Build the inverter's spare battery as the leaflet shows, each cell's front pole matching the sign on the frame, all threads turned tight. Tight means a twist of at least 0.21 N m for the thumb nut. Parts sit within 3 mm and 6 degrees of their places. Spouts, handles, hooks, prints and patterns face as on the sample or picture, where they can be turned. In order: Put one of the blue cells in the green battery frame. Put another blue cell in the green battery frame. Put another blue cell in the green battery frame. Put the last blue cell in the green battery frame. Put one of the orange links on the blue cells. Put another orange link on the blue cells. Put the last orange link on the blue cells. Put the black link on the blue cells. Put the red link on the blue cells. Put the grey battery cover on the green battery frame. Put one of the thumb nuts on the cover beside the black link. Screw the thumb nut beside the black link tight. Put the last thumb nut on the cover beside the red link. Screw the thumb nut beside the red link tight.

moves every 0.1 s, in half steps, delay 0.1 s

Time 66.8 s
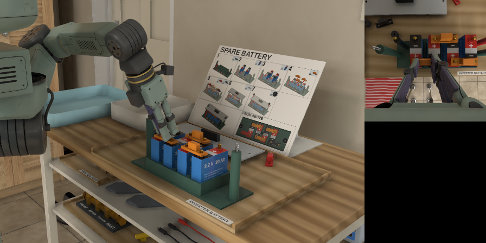C518 R490579494532591528566500425027e406537538

R500500500499500502510
R498500499500500500507
hold
hold
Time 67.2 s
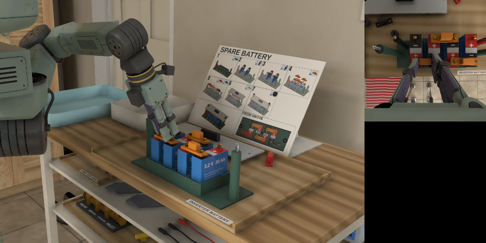C518 R490579494531591527566500425034e406537538

hold
hold
R500474503
R501450508500498500506
R501452527500496500500
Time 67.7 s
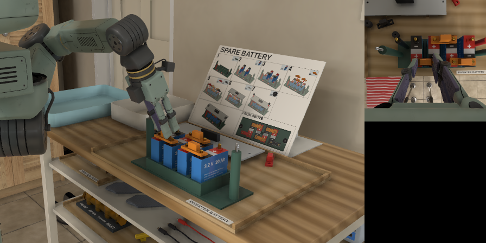C518 R490575494531591527566500425034e406536538

R501470552500492500500
R502492577500488500500
R504508596500484500500
R505518601502484501500
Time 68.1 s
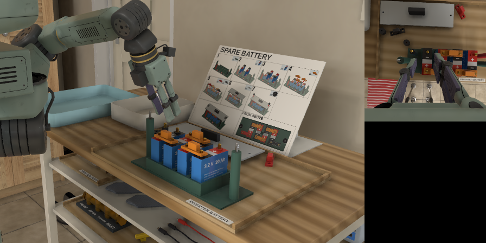C518 R491570507529591529571499430040e401537537

R504526603503482500500
R503532600501482498500
R503536600501484498500e481534503
R503542597503484500500e487536505
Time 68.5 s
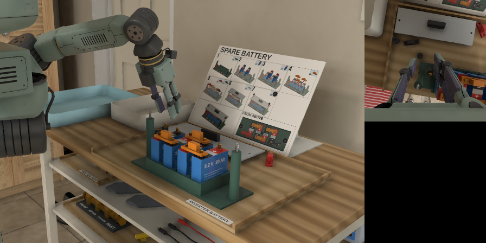C518 R492576529525591532580500440040e394543538

R503546590503486500500
R503556583503486500500
R503560566501490498500
R502556538501494498500
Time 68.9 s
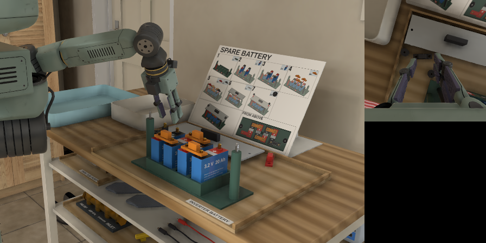C518 R492587548521591535586500448040e392550539

R501544516
R500526503
R500510500
hold
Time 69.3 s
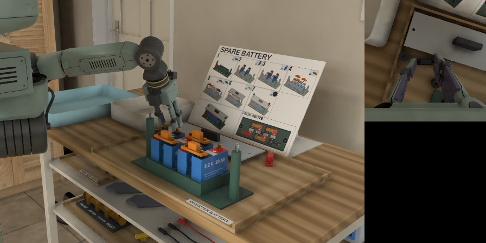C518 R492595552521591536587500450040e391555539

hold
R501520498
R501538498500498500494
R502538501
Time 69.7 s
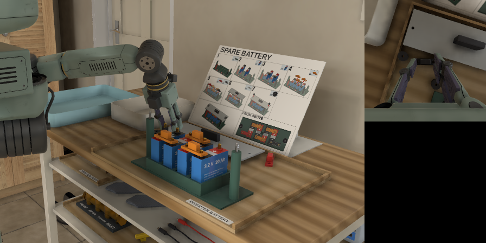C518 R492598552521591536587500450040e391556539

R500526500
R500512500
R500504500
hold
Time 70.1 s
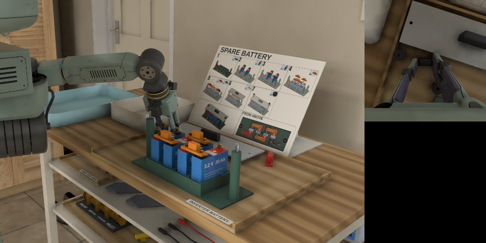C518 R493602552521591536587500451034e391559540

R500500500500500500481
hold
hold
hold
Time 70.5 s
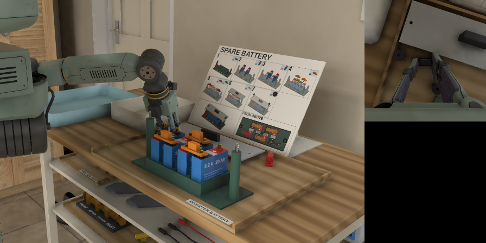C518 R493602552521591536587500451028e391559540

hold
hold
hold
hold
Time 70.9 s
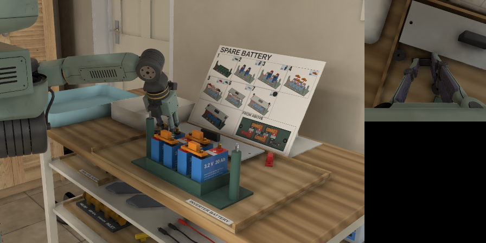C518 R493602552521591536587500451027e391559540

R500470500
R501438496500502500500
R500422478500506500500
R500424458500510500500
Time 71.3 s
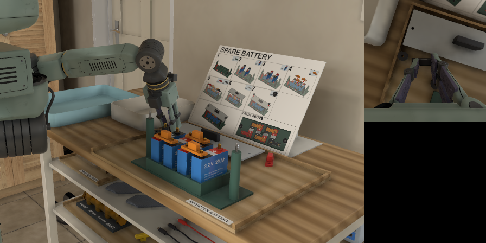C518 R493594551521591536586500450027e391556539

R500430441500514500500
R502434428500516500500
R503442419499518502500
R502450416499520502500
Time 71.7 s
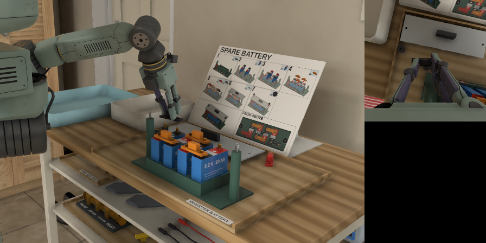C518 R493578537525591534580500441027e392547538

R501458415500520500500e522482500
R502464416500520500500e526482501
R502482431499516502500
R501500447497512500500
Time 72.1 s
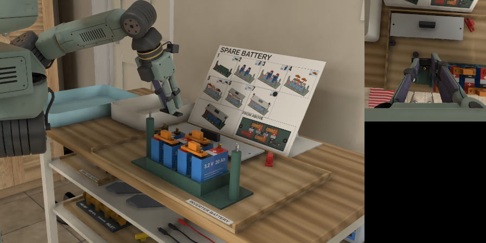C518 R493569519530591530571500429027e397542538

R502516470
R501526488500502500500
R500520497500502500500
R500510500
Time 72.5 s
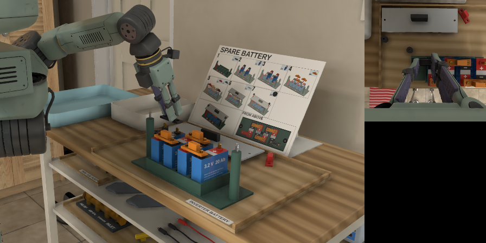C518 R493573513531591529568500427027e399542538

hold
hold
hold
R500506500
R500512500499500502500
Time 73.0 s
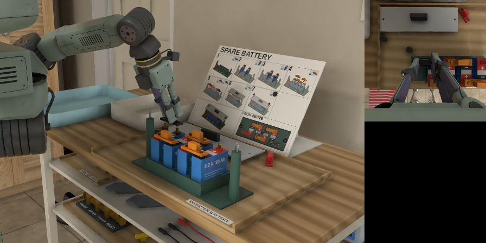C518 R493574513531591528568500426027e398543539

R500516500
R501518498
R500520500
R500526500
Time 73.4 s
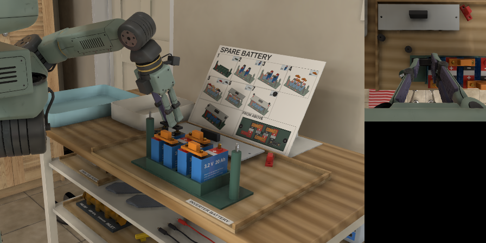C518 R493577513531591528568500426027e398544539

R500530500
R500528500
R500522500
hold
